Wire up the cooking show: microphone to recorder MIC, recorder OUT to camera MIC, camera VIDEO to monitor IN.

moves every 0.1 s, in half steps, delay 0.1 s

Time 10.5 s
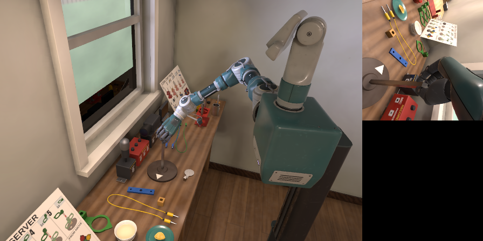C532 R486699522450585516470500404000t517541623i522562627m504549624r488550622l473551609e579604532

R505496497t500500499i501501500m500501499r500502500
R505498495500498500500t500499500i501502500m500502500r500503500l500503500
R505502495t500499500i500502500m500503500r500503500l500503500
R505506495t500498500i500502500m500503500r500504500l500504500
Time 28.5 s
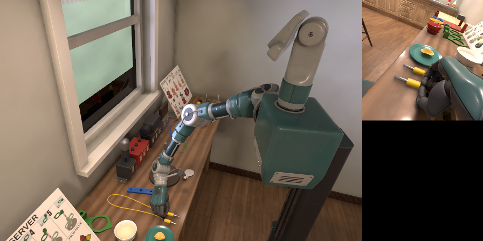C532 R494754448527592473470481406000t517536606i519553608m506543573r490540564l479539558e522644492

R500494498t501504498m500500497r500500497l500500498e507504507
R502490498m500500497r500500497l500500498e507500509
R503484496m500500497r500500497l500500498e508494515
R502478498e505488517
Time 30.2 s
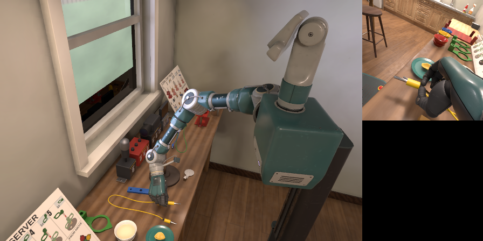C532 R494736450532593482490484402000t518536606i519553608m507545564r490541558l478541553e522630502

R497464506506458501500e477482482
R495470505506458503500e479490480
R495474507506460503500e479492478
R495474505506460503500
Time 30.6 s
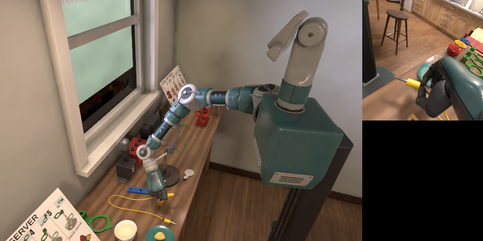C532 R493728452534594496519489402000t518536606i519553608m507545564r490541558l478541553e518626500

R497476508506460501500
R497476506506458501500e480488476
R497476508508458503500e483492481
R497474506508460503500
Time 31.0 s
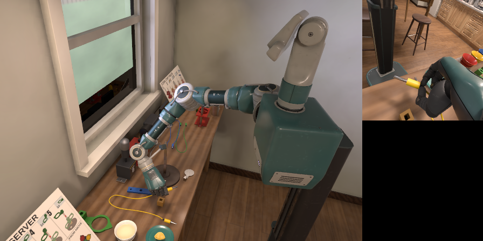C532 R491723454532594509545493411000t518536606i519553608m507545564r490541558l478541553e513623495

R497476508506460503500
R497476506506460503500
R499478508506460503500
R496480510506460503500e490496486
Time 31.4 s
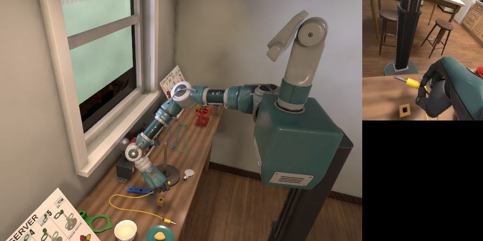C532 R490718456526594520568497427000t518536606i519553608m507545564r490541558l478541553e510620492

R496488513504458503500e490502484
R493492515502458502500e489500482
R493496517501458504500e487494482
R491498517501460504500
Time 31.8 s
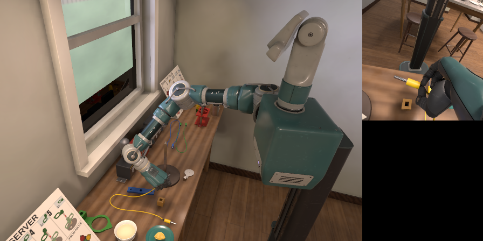C532 R489715459517594529586500449000t518536606i519553608m507545564r490541558l478541553e508618489

R493500519501460504500
R493500519502460502500e502508498
R493502519501460504500
R492502521501460504500
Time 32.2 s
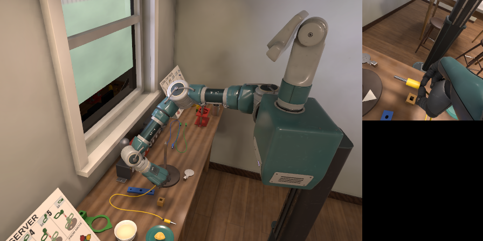C532 R486715463505594532597503475000t518536606i519553608m507545564r490541558l478541553e506617487

R490500521501458504500
R493500519500458502500e502498502
R493500519499460504500e505506509
R492500521501460504500e506502511
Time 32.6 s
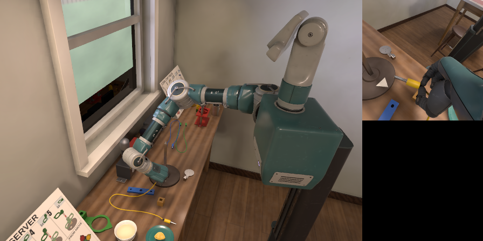C532 R484716468494594532600505504000t518536606i519553608m507545564r490541558l478541553e506616487

R492500521501460504500
R493500519501458504500e506498511
R490504521499460504500e513506518
R492508523500460502500e511506516
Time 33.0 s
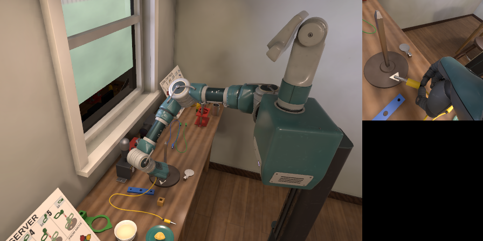C532 R481716472483594529595508531000t518536606i519553608m507545564r490541558l478541553e508616490

R491516529502460502500e510508514
R491524529502458502500e517518519
R490532535502458502500e521522522
R487538540499460504500e524522524
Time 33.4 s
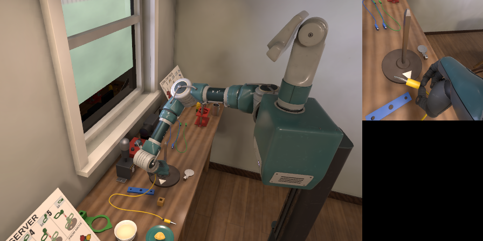C532 R479720478474594523582509557000t518536606i519553608m507545564r490541558l478541553e510618494

R486546548499460504500e525528522
R482550556500460502500e532536526
R481556562502460502500e534540524
R479560565500460502500
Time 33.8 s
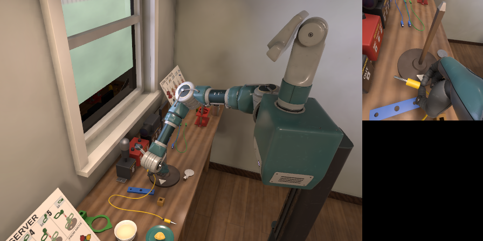C532 R475729487467593515563510577000t518536606i519553608m507545564r490541558l478541553e516623498

R481558562500464502500
R485550554500470502500
R489538541499476504500e519524507
R493526529500482502500e523526510
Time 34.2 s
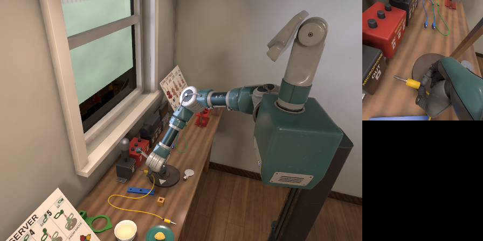C532 R471740500464593506542510590000t518536606i519553608m507545564r490541558l478541553e520629501

R497514516
hold
hold
hold
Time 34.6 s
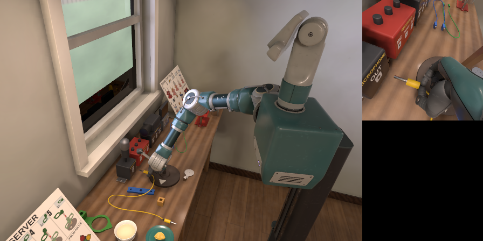C532 R470744504463593503534511593000t518536606i519553608m507545564r490541558l478541553e523632502

hold
R490496496
R479496494500498500500
R471496493
